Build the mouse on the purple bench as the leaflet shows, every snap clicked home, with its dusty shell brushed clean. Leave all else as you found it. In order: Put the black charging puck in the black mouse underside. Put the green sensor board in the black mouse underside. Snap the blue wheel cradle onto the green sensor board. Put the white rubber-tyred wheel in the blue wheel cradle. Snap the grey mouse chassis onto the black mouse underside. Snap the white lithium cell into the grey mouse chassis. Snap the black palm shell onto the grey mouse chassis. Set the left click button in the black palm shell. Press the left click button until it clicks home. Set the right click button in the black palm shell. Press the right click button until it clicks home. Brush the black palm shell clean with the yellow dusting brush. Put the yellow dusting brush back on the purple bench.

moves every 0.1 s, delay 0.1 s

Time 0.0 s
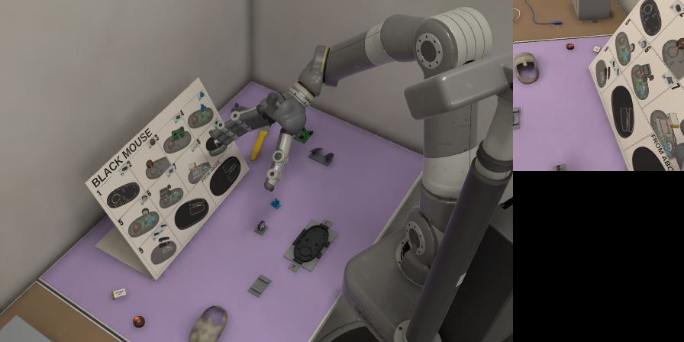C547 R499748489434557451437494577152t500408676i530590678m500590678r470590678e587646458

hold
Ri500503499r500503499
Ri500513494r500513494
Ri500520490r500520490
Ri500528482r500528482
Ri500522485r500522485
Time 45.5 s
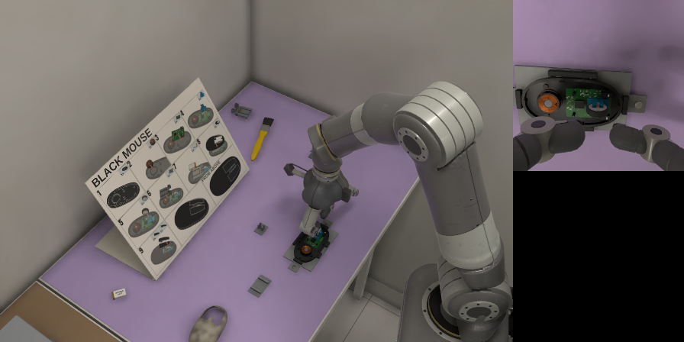C547 R544784473500600500555500584022t500476658i530621660m500521660r470624657e574648409

R496486498i500505496
R496493498500499500500
R498498498500499500500i500503497
R499501499
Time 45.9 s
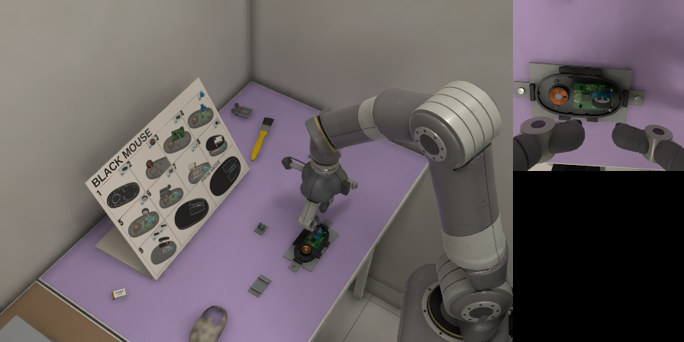C547 R543781472501600500553500585022t500476658i530625657m500522660r470625657e577647408

hold
hold
hold
B503500496
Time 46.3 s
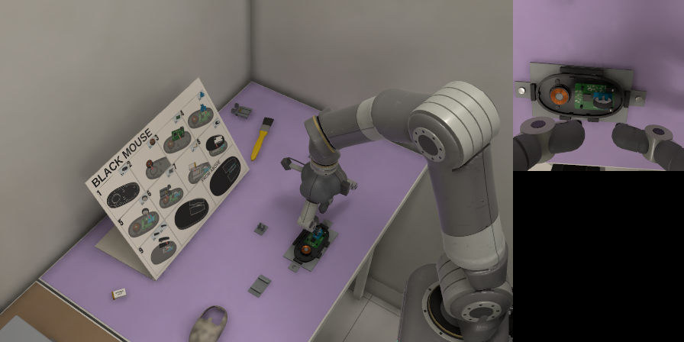C547 R542782472501600499553500585022t500476658i530625656m500522660r470625657e576647408

B513500484
B526499468
R499501502 B537498454
B546498444
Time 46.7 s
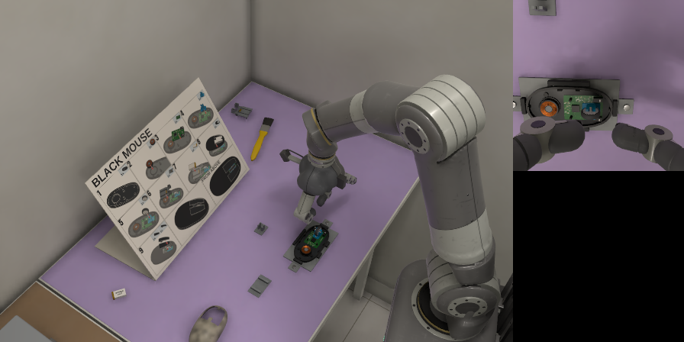C547 R540782482501600499561500579022t500476658i530625656m500522660r470625657e568647415

B552497437
B554497433
B552497436
R501500500 B546498444
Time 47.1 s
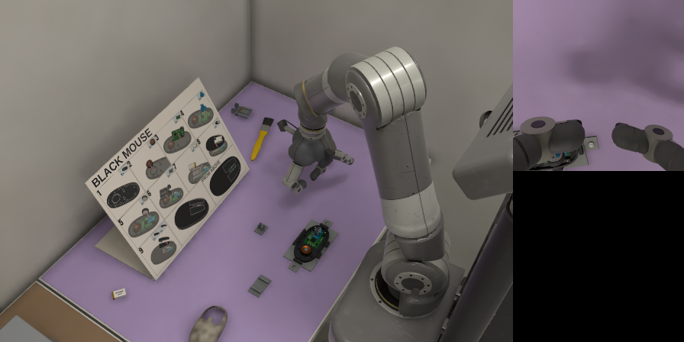C547 R537782505501600499575500566022t500476658i530625656m500522660r470625657e551647434

B537498454
B525499468
R500499499 B512499485
hold
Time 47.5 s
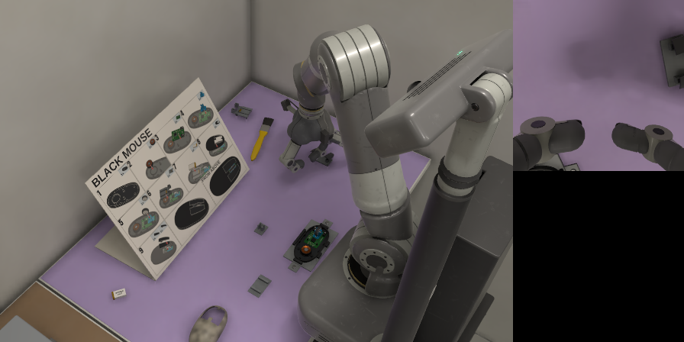C547 R537782517501600499582500558022t500476658i530625656m500522660r470625657e544647445

hold
R500500500
hold
hold
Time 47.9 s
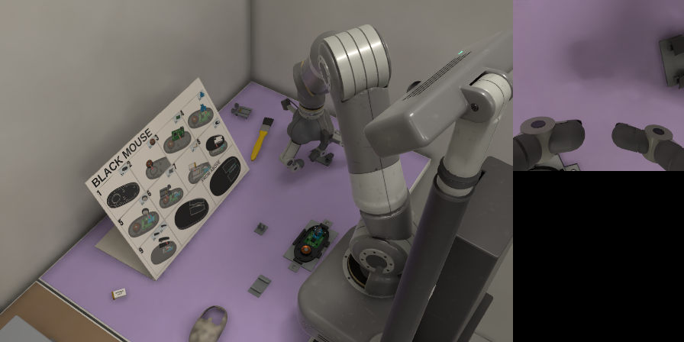C547 R538782517500600499582500558022t500476658i530625656m500522660r470625657e545647444

R498495503500496500500 B500500500
R496491507500490500500
R493490512500483500500
R491492516500477500500
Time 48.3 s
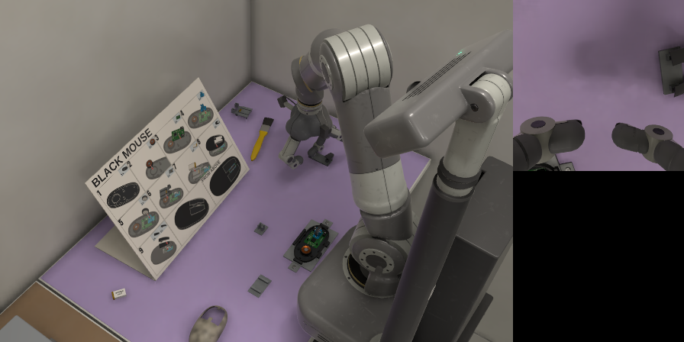C547 R536779520501600499572500569022t500476658i530625656m500522660r470625657e545647445

R488494520500471500500
R487495521500468501500
R487496522500468501500
R487496522500468500500
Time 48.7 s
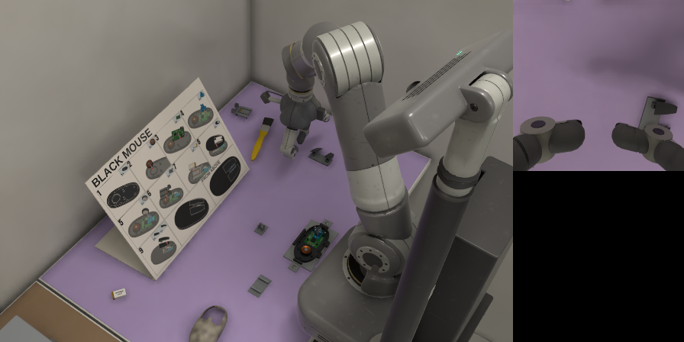C547 R530776529500600499533501595022t500476658i530625656m500522660r470625657e542649450

R486497522500468500500
R487499522500467501500
R488499522500467501500
R487499522500468501500
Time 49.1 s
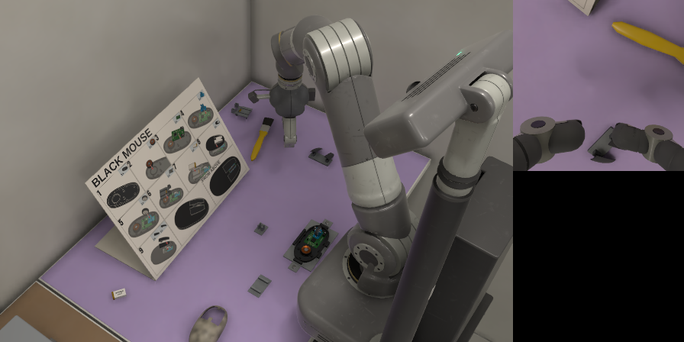C547 R524776539501600499482501598022t500476658i530625656m500522660r470625657e539652458

R486500522501468501500
R487500523501468501500
R487501522500468500500
R487501522500467500500
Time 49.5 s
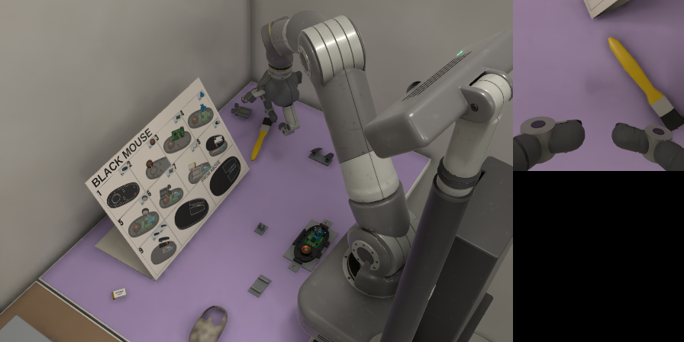C547 R517776550501600499432501574022t500476658i530625656m500522660r470625657e537657466

R486502522501467501500
R487502522501468501500
R487502522500468501500
R487503522500468500500
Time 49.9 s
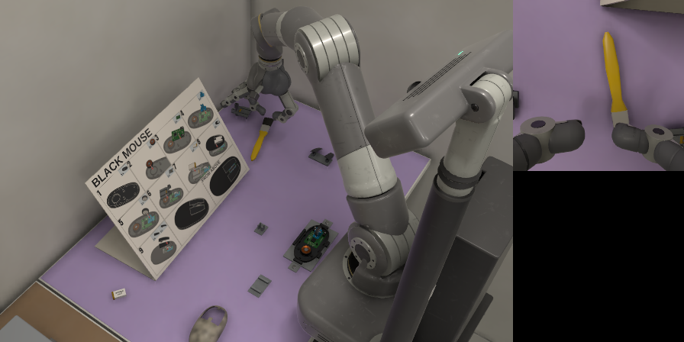C547 R511777560500600499405501531022t500476658i530625656m500522660r470625657e537662475

R487504522501468500500
R486504522501467501500
R487505522500467501500
R487506522500468501500
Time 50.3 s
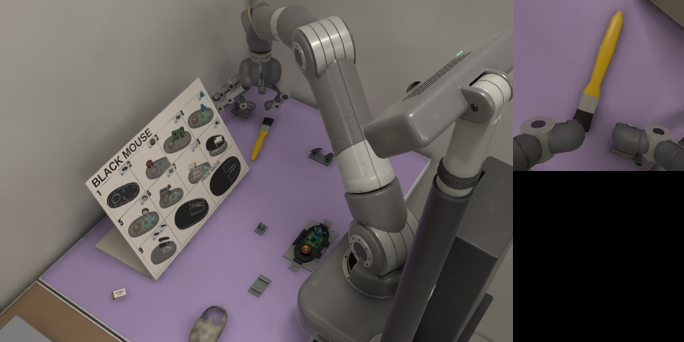C547 R506778568500600499401500487022t500476658i530625656m500522660r470625657e537669484

R487506522501468501500e497518518
R487507522501468500500
R486509522501468500500
R486511522501468501500
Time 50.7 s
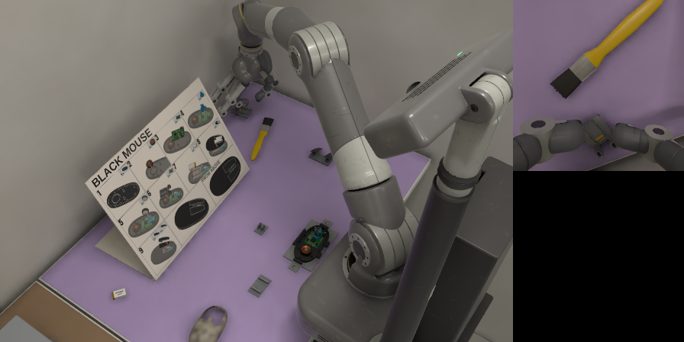C547 R500782578500600500419500441022t500476658i530625656m500522660r470625657e535678493

R488512521500469501500
R489514519500471500500
R490517517501476500500
R492518513501481501500
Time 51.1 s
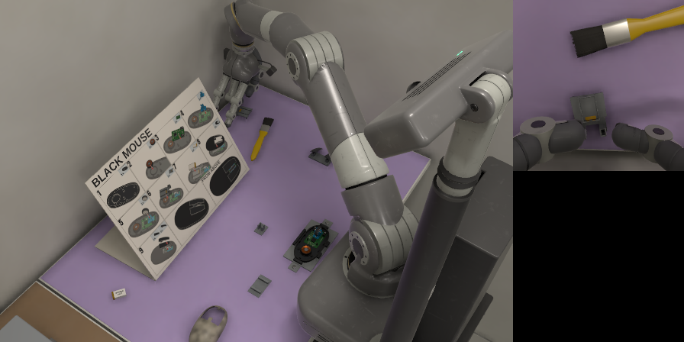C547 R495788586501600499452500412022t500476658i530625656m500522660r470625657e534690501

R495518508501488501500
R498516505501494500500
R499510502
R499505500
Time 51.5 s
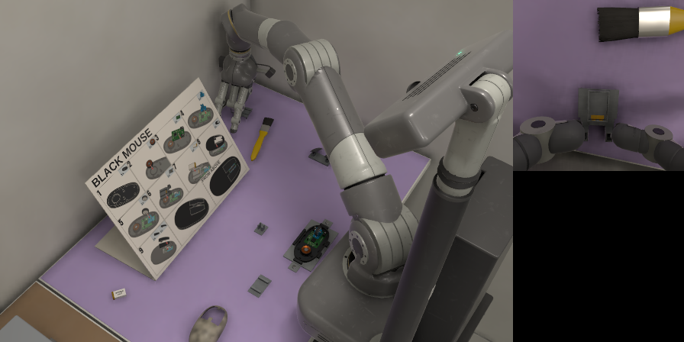C547 R493795589500600500463500407022t500476658i530625656m500522660r470625657e534695504

hold
R500500499
hold
hold
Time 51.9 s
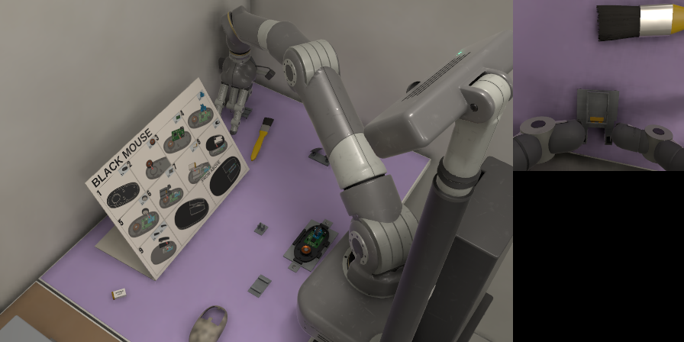C547 R493795589500600500463500407022t500476658i530625656m500522660r470625657e534695504

R500504501
R500509501500499500500
R500511500
R500509500
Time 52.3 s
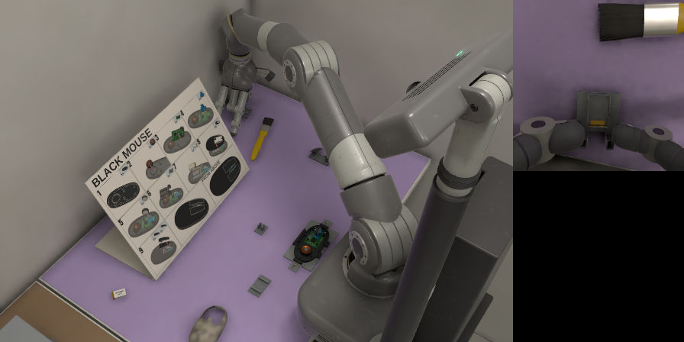C547 R493798589500600500464500407022t500476658i530625656m500522660r470625657e534697505

R500507500
R500506500
R500504500
R500502500
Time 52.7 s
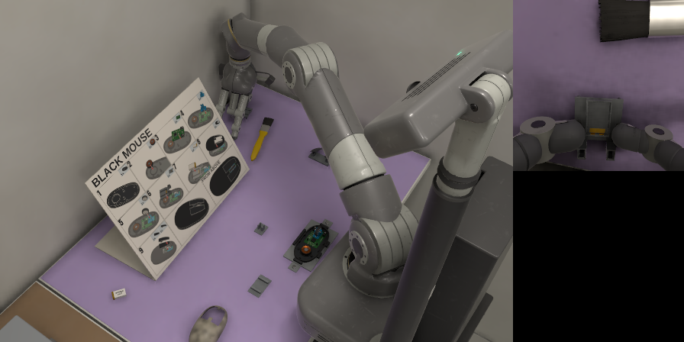C547 R493801589500600500464500407022t500476658i530625656m500522660r470625657e533698506

R500502500
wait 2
R500501500t500505500m500495500
hold
R500500500
Rt500504500m500495500
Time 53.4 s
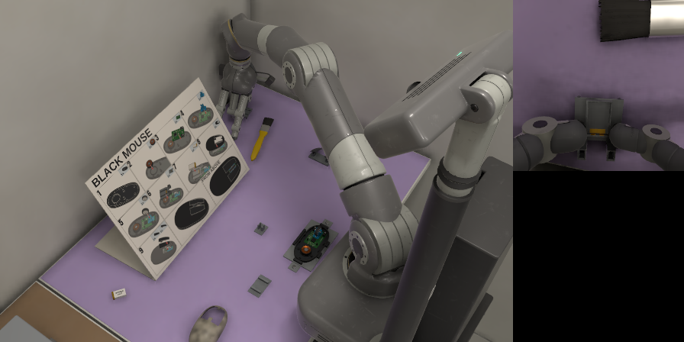C547 R493801589500600500464500407015t500480658i530625656m500518660r470625657e533698506

Rt500499500i500499501m500499500
Rt500501499i500496503m500496498r500497503
Rt500502497i500493506m500493496r500493506
Rt500503498i500493506m500494497r500493506
R500500500t500504498i500492506m500493497r500492506
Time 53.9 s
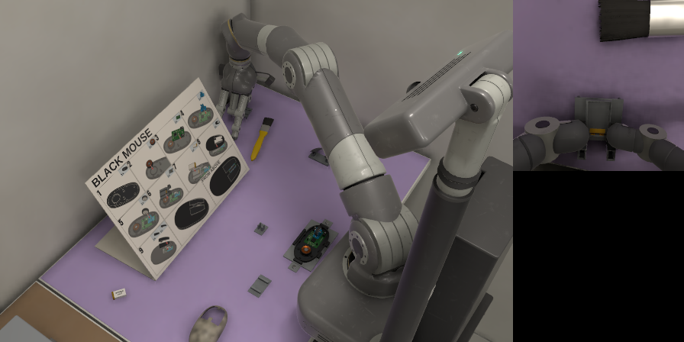C547 R493801589500600500464500407014t500479658i530621660m500517660r470621661e533698505

Rt500505498i500492506m500492497r500492506
Ri500492506r500492506
Ri500492505r500492505
Ri500492505r500492505
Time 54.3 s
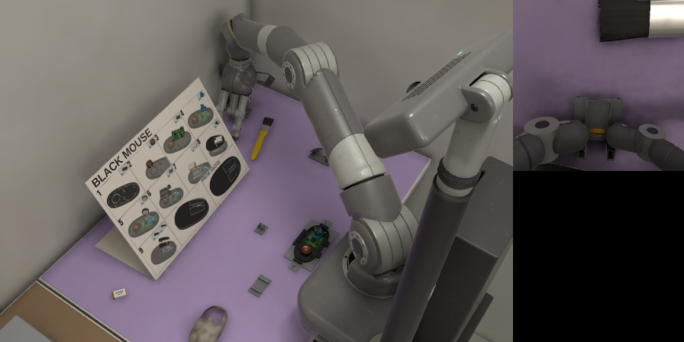C547 R493801589500600500464500407014t500479658i530610668m500517660r470610668e533698505

R500496500i500492505r500493505
R501489499i500492505r500492505
R505480495500499500500i500492504r500495503
R512472488500498500500r500501499
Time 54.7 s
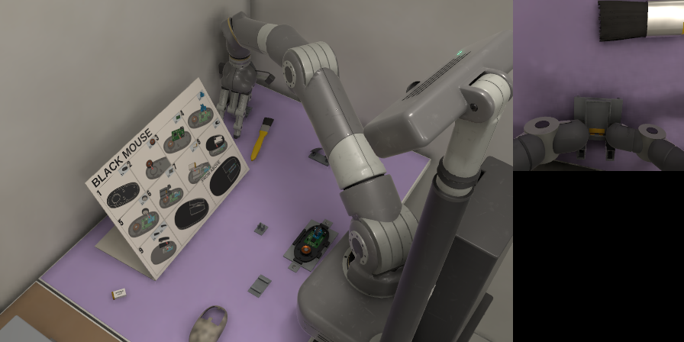C547 R493798589500600500464500407014t500479658i530602673m500517660r470602674e534694504

R520469481500496500500i500496502r500501499
R526470473499495500500i500496501r500499500
R529474467499494500500
R529478463499494500500i500498501r500497501
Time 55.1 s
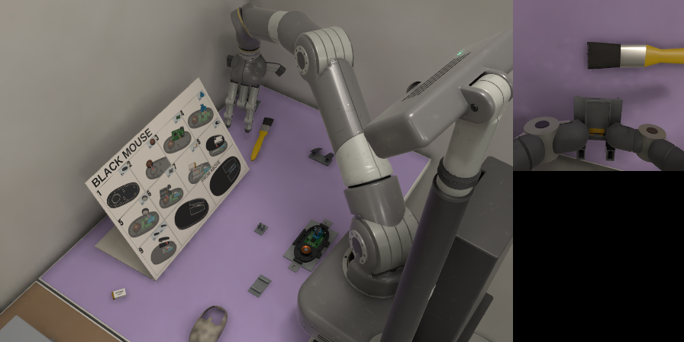C547 R503785579500600500470500405014t500479658i530595676m500517660r470601674e543676494

R528482460499494500500r500496502
R526486458499493499500
R523488455499493499500r500496502
R519489453499494500500
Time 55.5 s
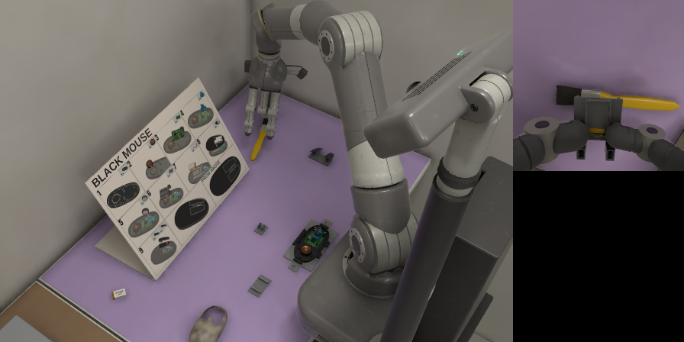C547 R516777559500600501481501402014t500479658i530595676m500517660r470597676e552660479

R516491451499495500500
R511494450499495499500
R505496449499495499500
R500497449499495500500
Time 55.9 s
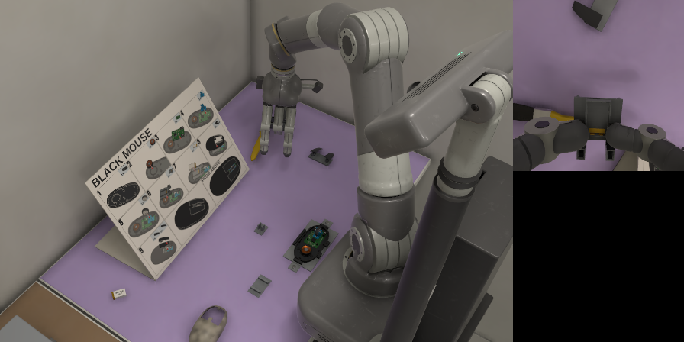C547 R521774540500600501488501401014t500479658i530595676m500517660r470595676e557650462

R496498449499496500500
R491500449499497500500
R487502450499498500500
R484504451499498499500
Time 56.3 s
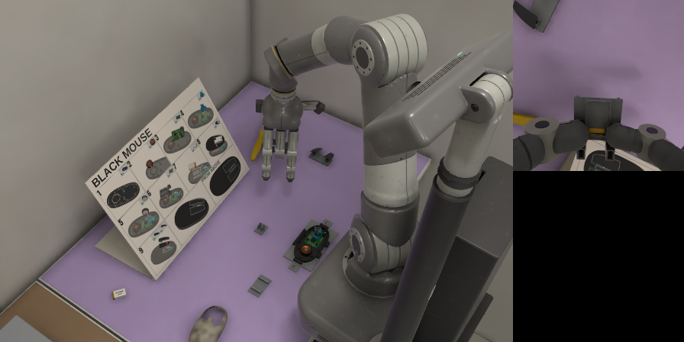C547 R519774517499600501493501400014t500479658i530595676m500517660r470595676e560645447

R481506454
R479507459499499500500
R480508465
R483509471
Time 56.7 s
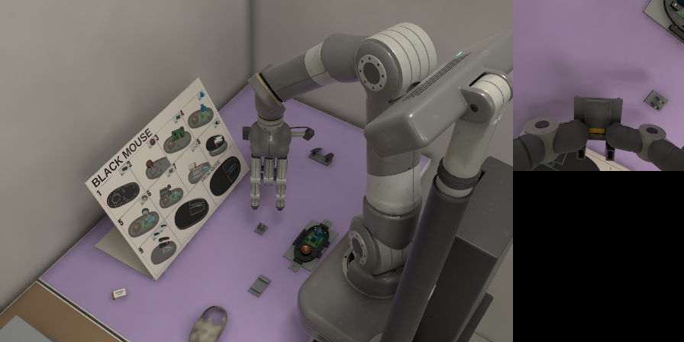C547 R511776497500600501495501400014t500479658i530595676m500517660r470595676e560643439

R487510479
R490510486
R494509492
R498506497
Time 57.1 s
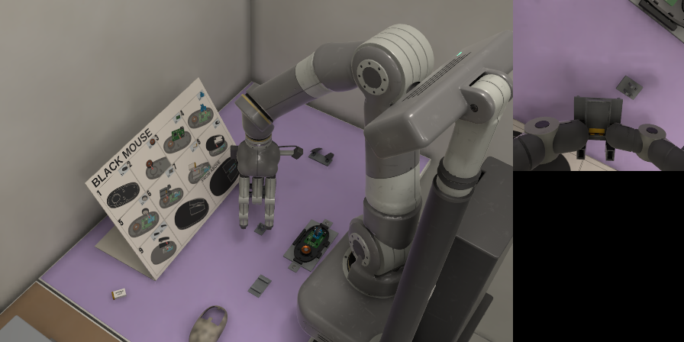C547 R506781489500600500495500400014t500479658i530595676m500517660r470595676e558643440

R500503500
R500501500
hold
hold
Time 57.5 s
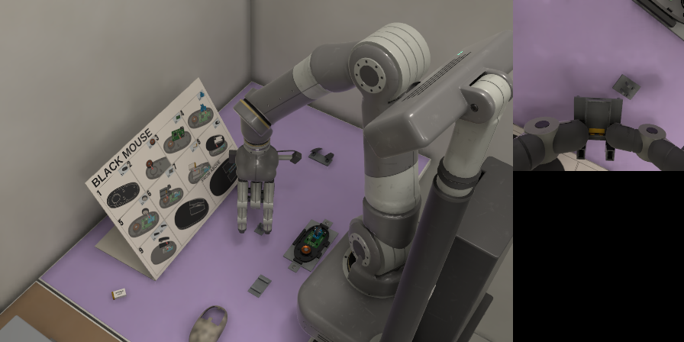C547 R505782488500600500495500400014t500479658i530595676m500517660r470595676e557644441

hold
B496500499
B485500495
B471500489
B458501484
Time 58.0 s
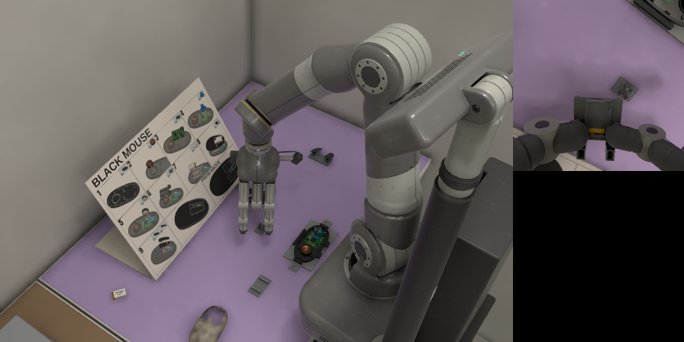C547 R509782487500600500495500400014t500479658i530595676m500517660r470595676e563644437

B448501481
B444501481
B445501481
B451501482
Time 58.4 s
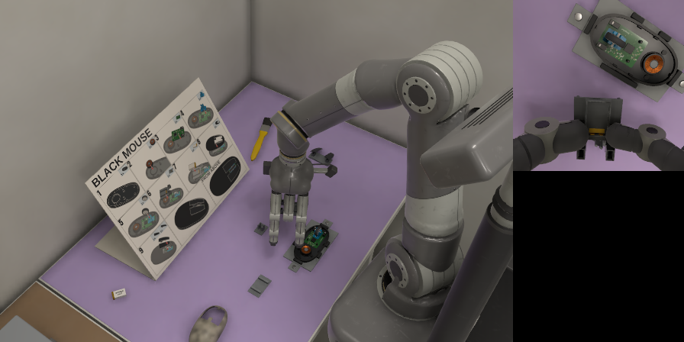C547 R531782476500600500489500401014t500479658i530595676m500517660r470595676e582644423

B461501486
B475500492
B490500498
hold
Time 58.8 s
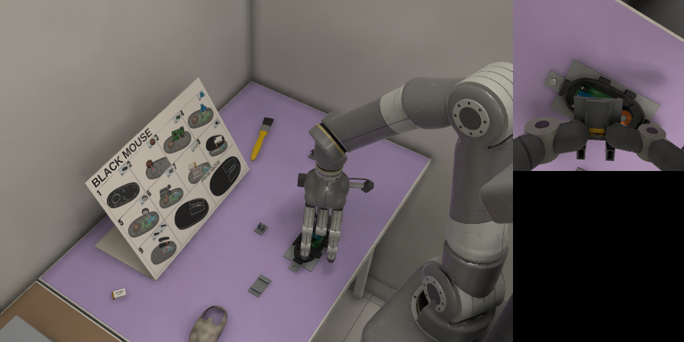C547 R545782468500600500485500401014t500479658i530595676m500517660r470595676e592644415

hold
hold
hold
hold
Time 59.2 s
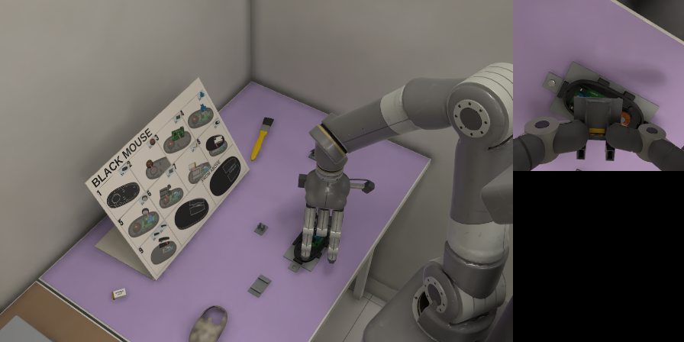C547 R545782468500600500485500401014t500479658i530595676m500517660r470595676e592644416

R499497500500505500500
R499495499500511500500
R498495499500518500500
R497496499500525500500
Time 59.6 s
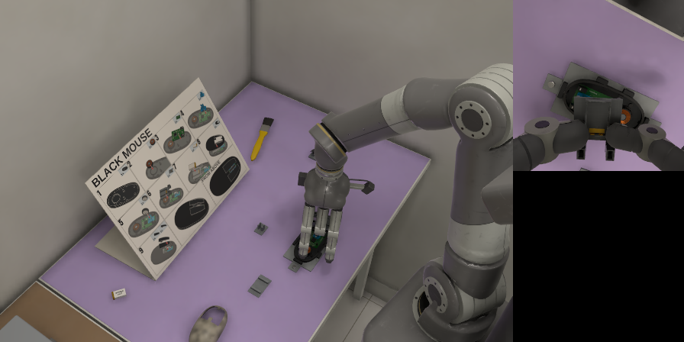C547 R544780468500600500469500405014t500479658i530595676m500517660r470595676e592643414

R497498499500530500500
R497499498500532500500
R496500498499533500500
R496501499499533500500
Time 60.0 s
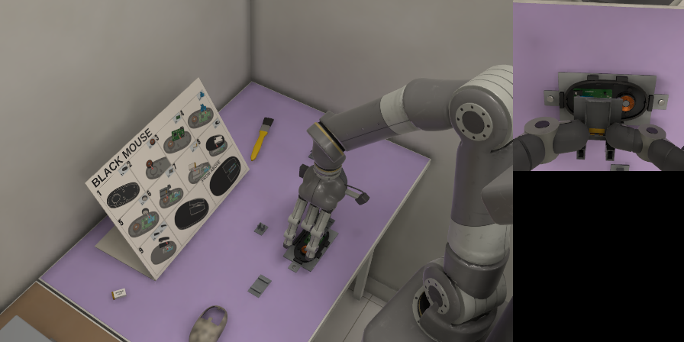C547 R542780467500600500428500430014t500479658i530595676m500517660r470595676e592643414

R497502499500533500500
R497503498500533500500
R496504497500533500500
R496505498500533500500
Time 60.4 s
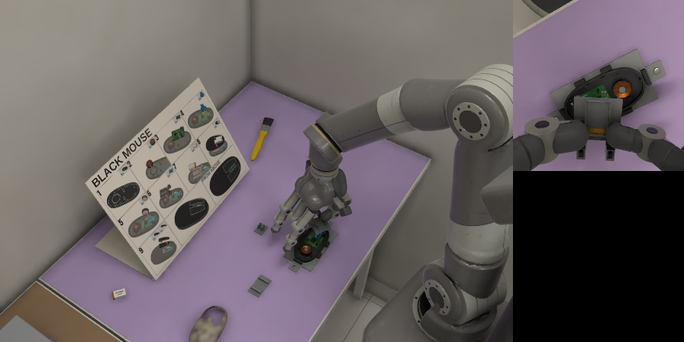C547 R541781467500600500405500468014t500479658i530595676m500517660r470595676e590644415

R497506499500533500500
R497508498500533500500
R496510498500532500500
R496512499500530501500
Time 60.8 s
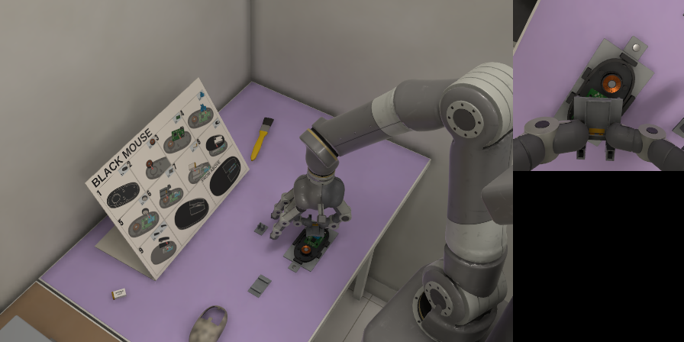C547 R540784466500600500402500519014t500479658i530595676m500517660r470595676e588644417

R497516499500526501500
R498518499500521500500
R499518499500513500500
R499516500500506500500
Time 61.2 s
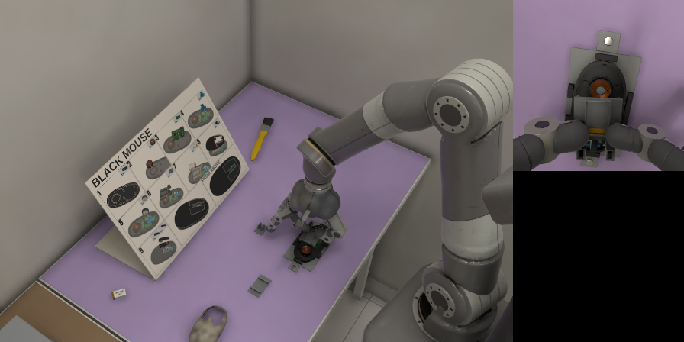C547 R538791465500600500415500553014t500479658i530595676m500517660r470595676e583646422

R500511500
R500506500
hold
hold
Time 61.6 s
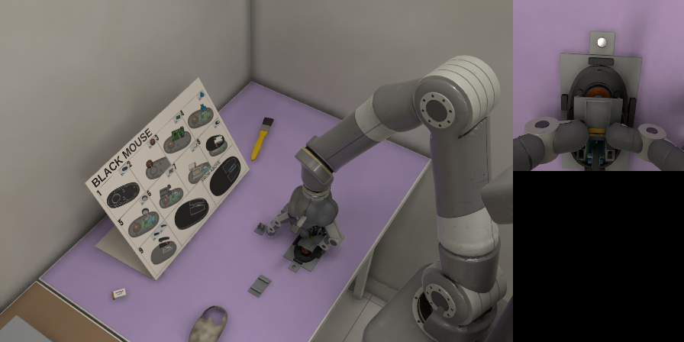C547 R538796465500600499417500555014t500479658i530595676m500517660r470595676e581647425

hold
R500500500
R500502500
R500503500
R500502500
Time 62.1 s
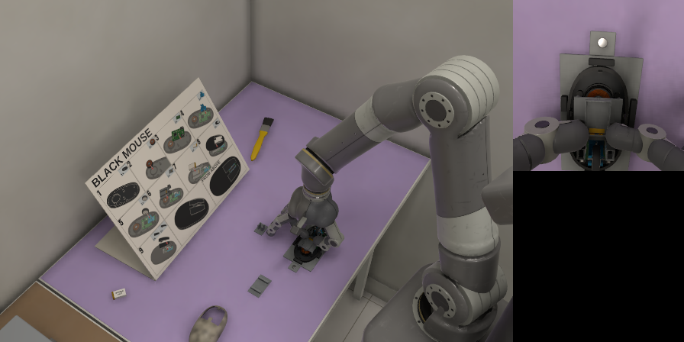C547 R538796465500600500417500555014t500479658i530595676m500517660r470595676e581648425

R500502500
R500503500
R500504500
R500504500
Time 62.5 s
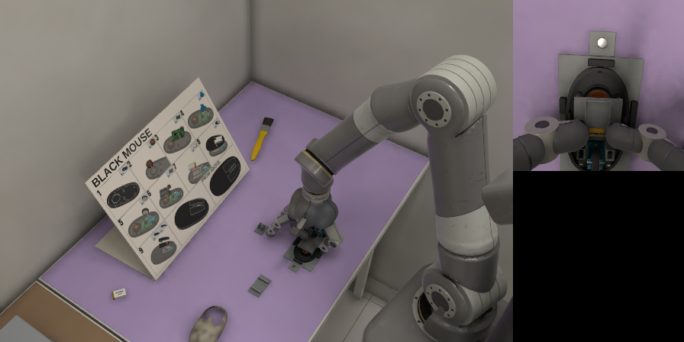C547 R538798465500600500417500555014t500479658i530595676m500517660r470595676e580648426

R500503500
hold
hold
hold
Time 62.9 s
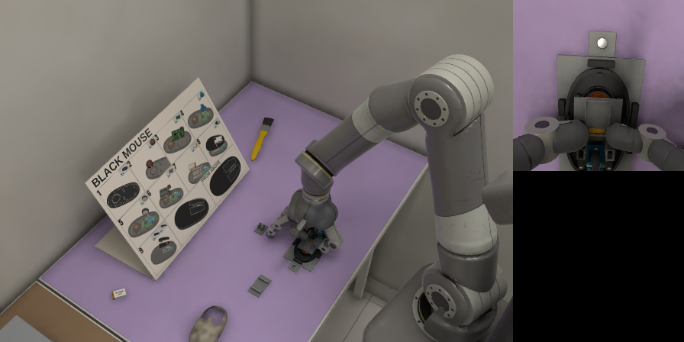C547 R538798465500600500417500555014t500479658i530595676m500517660r470595676e580648427

hold
R500504500
R500508500
R500511500
R500513500
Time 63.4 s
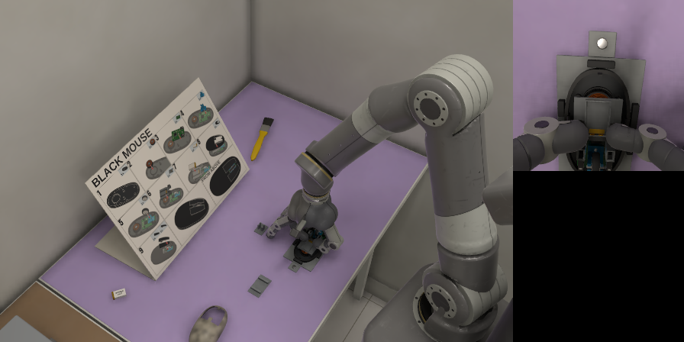C547 R538799466500600500417500555015t500479657i530595676m500517659r470595676e579649428

R500514500
R500514500
R500514500
R500513500
R501507500
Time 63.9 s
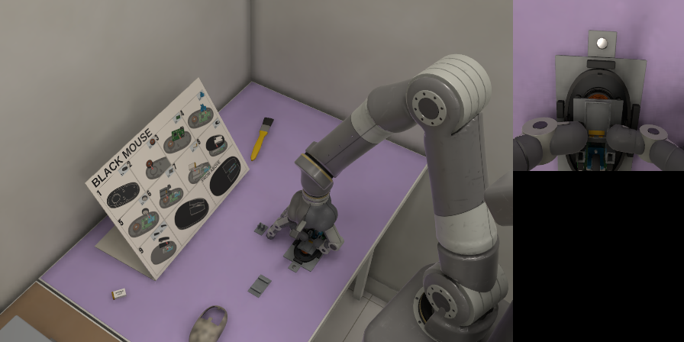C547 R538799466500600500417500555015t500478655i530595676m500517658r470595676e579649428

R501501500
R500500500
R500499500
hold
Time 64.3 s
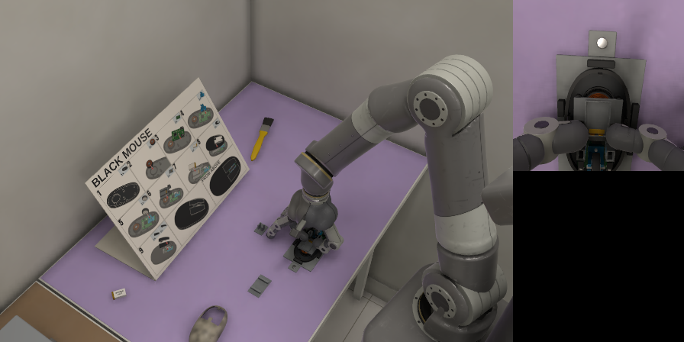C547 R538799466500600500417500555014t500479658i530595676m500516660r470595676e580649427

hold
Rt500504498m500494497
R500499500t500501499m500498499
Rt500499500m500501500
R500499500t500497500m500502500
Rt500496500m500504500
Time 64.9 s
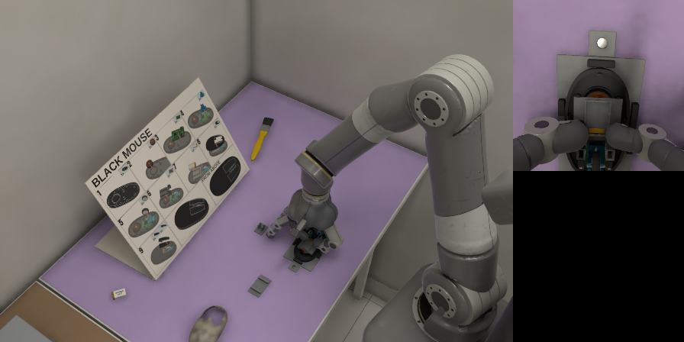C547 R538798466500600500417500555015t500478658i530595676m500517660r470595676e580648427

Rt500497500i500511494m500505500r500511494
Ri500519490r500517491
Ri500520488r500517490
Ri500516489r500515490
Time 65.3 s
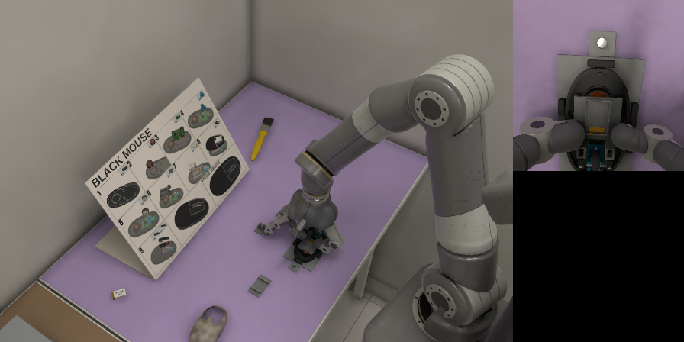C547 R538798465500600500417500555023t500476658i530611669m500522660r470611668e580648427

R500496500t500503499i500514489m500498499r500513489
R500488500t500506498i500511491m500493497r500510492
R496483499500495500500t500509497i500505496m500488495r500503498
R489482497500487500500t500511495i500497503m500484492r500496503
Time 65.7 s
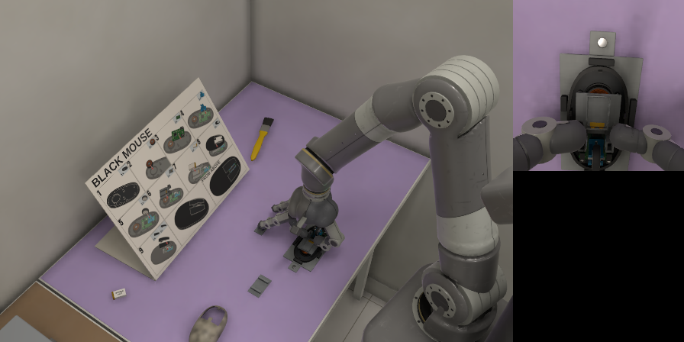C547 R538794465500600500415500552013t500480656i530618662m500516657r470620661e582647424

R482485495500479500500t500498502i500505496m500504503r500504496
R477490493500472500500i500505496m500509505
R474494492500469500500i500507494r500507494
R473495491500468500500i500504496
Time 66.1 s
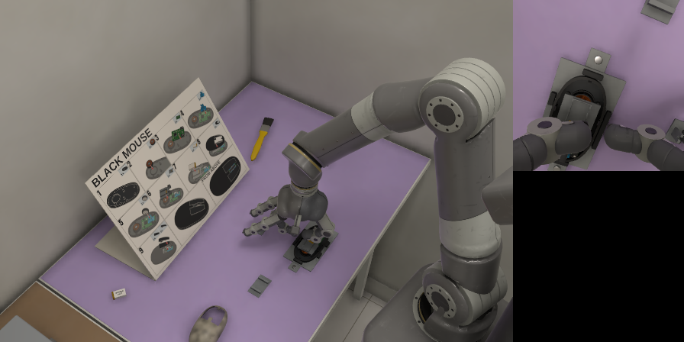C547 R526788462500600500400500509016t500479658i530623659m500519660r470624657e582647422

R472496490500468500500t500498500
R471497489500468500500
R470497488500469500500i500504496
R470497487500469500500i500503497
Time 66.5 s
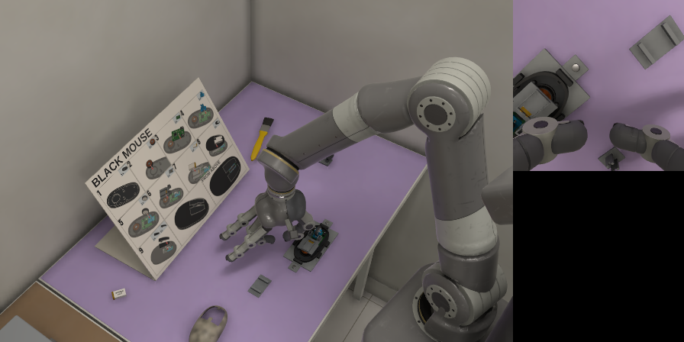C547 R515787457500600500406500466018t500478657i530621660m500520660r470625657e577648425

R469498485500468501500
R467499484499468501500
R466499481500469500500
R465499478500469500500i500503497
